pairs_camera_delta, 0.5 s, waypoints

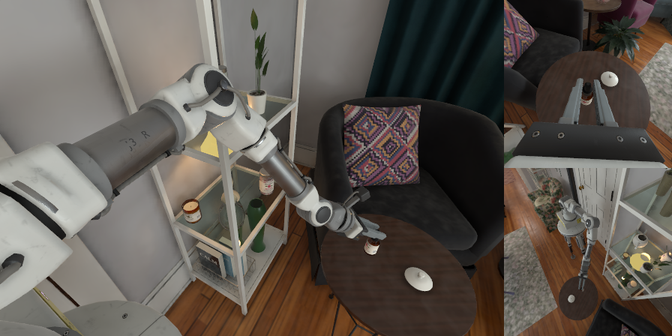R 343 173 657, 83 33 45, 19 59 -78, 20. Camera 1304, -4 -79 -61

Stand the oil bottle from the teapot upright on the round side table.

position x=+0 y=+24 z=+17 grip=-20
